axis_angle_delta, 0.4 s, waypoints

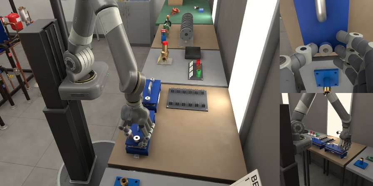R 370 -305 949, 0 0 -100, 97 -22 0, 33, tips 0 -29 176, 30 27 178, 0 27 178, -30 27 178. Base. Camera 483 -961 1647, -11 81 -58, 99 9 -5

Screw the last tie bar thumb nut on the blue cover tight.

position: -0.2 0.0 -0.2; rotation: -0.01 0.01 1.00 29.8; gripper: 2.3; thumb: 0.0 0.7 -0.1; index: 0.0 -0.5 -0.1; middle: 0.0 -0.5 -0.1; ring: 0.0 -0.5 0.0
base: 0.0 0.0 0.0
